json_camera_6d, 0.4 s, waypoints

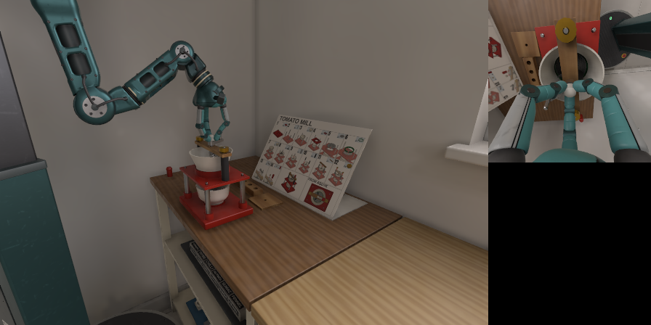R -101 -81 782, 1 95 32, -100 0 4, 13, tips 0 -14 151, 13 7 151, -14 8 151. Base. Camera 420, -1 -95 -32
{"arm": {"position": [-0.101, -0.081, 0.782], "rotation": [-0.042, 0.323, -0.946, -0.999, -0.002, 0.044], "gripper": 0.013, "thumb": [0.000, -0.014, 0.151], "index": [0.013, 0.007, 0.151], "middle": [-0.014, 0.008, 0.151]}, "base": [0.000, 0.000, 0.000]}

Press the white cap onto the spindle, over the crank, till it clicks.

{"arm": {"position": [-0.101, -0.071, 0.785], "rotation": [-0.042, 0.315, -0.948, -0.999, -0.011, 0.041], "gripper": 0.033, "thumb": [0.000, 0.018, 0.128], "index": [-0.025, -0.014, 0.116], "middle": [0.025, -0.014, 0.114]}, "base": [0.000, 0.000, 0.001]}
